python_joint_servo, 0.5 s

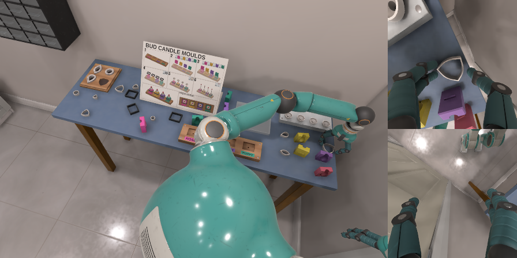R joints 130 103 -67 133 124 -101 -27, 333 -280 211, 0 0 -100, 0 100 0, 126, tips 0 -75 146, 12 74 147, -12 74 147. L joints 115 34 -76 50 -88 89 -29, 658 84 26, 0 -1 -100, 34 -94 0, 56, tips 0 37 146, 12 -36 147, -12 -36 147. Torso joints 364. Base. Camera -152 -119 929, 25 50 -83, 91 -41 3
right.servo_j([2.271, 1.805, -1.174, 2.323, 2.165, -1.762, -0.466])
right.gripper.move(0.126)
right.move_thumb(0.000, -0.075, 0.146)
right.move_index(0.012, 0.074, 0.147)
right.move_middle(-0.012, 0.074, 0.147)
left.servo_j([2.009, 0.602, -1.333, 0.881, -1.535, 1.547, -0.513])
left.gripper.move(0.056)
left.move_thumb(0.000, 0.037, 0.146)
left.move_index(0.012, -0.036, 0.147)
left.move_middle(-0.012, -0.036, 0.147)
torso.move(0.364)
base.move(0.000, 0.000, 0.000)

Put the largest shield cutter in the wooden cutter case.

left.servo_j([2.001, 0.599, -1.336, 0.880, -1.538, 1.537, -0.510])
left.gripper.move(0.029)
left.move_thumb(0.000, 0.028, 0.146)
left.move_index(0.012, -0.028, 0.147)
left.move_middle(-0.012, -0.028, 0.146)
